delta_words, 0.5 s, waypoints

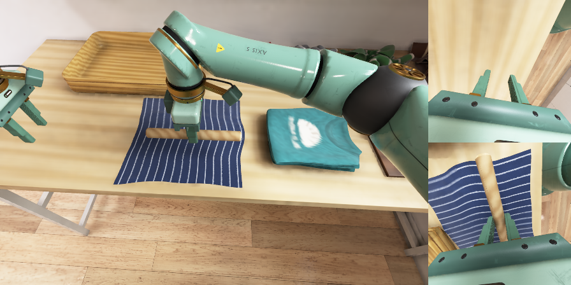R -47 380 299, 1 100 0, -5 0 -100, 23. L -412 371 303, -2 100 -1, -5 -1 -100, 40. Base. Head 3 54. Camera 1236, 0 81 58, 100 0 0

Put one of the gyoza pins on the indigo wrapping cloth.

R left 22 down 41 near 2 tipaway 0 close 5 L right 0 B500500500
